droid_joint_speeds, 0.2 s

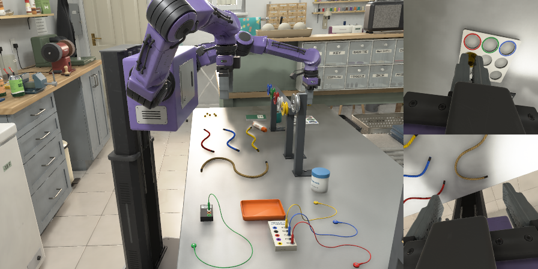R joints 148 38 71 131 109 94 -128, 283 -77 1078, 0 0 -100, 0 -100 0, 94. L joints 110 45 37 49 -28 -87 28, 600 514 890, 0 1 -100, 20 -98 -1, 9. Torso joints 710. Base. Camera 448 -1200 1348, -21 91 -35, 98 21 -4

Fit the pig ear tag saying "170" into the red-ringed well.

[-0.01, 0.00, -0.01, -0.01, 0.00, 0.00, -0.01, 0.00, -0.18, -0.06, 0.02, -0.11, 0.02, 0.11, -0.09, 1.00, 0.000, 0.000, 0.000, 0.00]
